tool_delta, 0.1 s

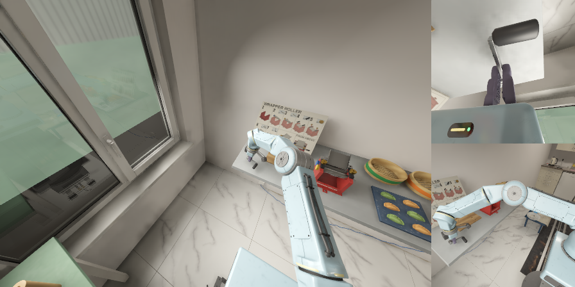R 225 709 621, 1 100 1, -64 2 -77, 5. Base. Camera 749, 0 67 74, 100 0 0

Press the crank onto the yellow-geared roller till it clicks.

R544490477505498535495 B500500500
